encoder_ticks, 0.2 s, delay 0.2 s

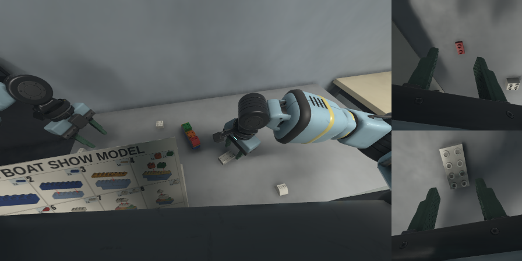R joints 100 41 -84 120 76 -92 -43, 419 -154 60, 0 0 -100, 86 51 0, 50. L joints 138 66 -122 105 109 -71 101, 462 348 105, -8 -23 -97, 94 -35 1, 50. Torso joints 393. Base. Head -2 54. Camera 192 -3 506, 59 -2 -81, -4 -100 0
3189,2515,1097,3413,2909,1002,1560,50,3618,2803,663,3242,3285,1236,3200,50,393,0,0,2048,2024,2662

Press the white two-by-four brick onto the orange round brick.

3187,2510,1095,3412,2906,1003,1564,50,3618,2797,665,3245,3282,1235,3198,50,393,0,0,2048,2026,2662
